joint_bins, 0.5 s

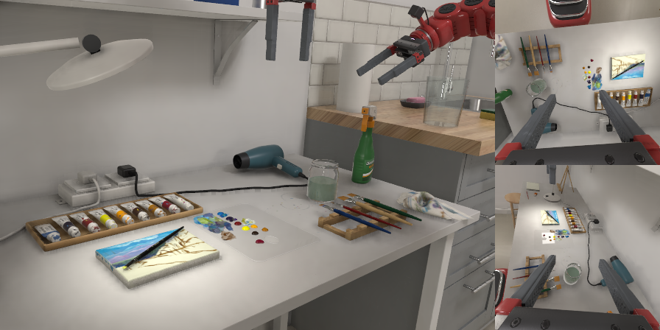R joints 79 22 -29 10 38 -37 97, 650 -269 319, 35 75 -56, 93 -33 14, 80. L joints 33 37 -29 5 21 -40 34, 638 34 362, 0 0 -100, 0 100 0, 80. Torso joints 706. Camera 2 665 388, 73 -62 -27, -64 -77 5

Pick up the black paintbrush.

128 129 128 127 129 128 128 255 168 114 110 134 93 138 140 205 128
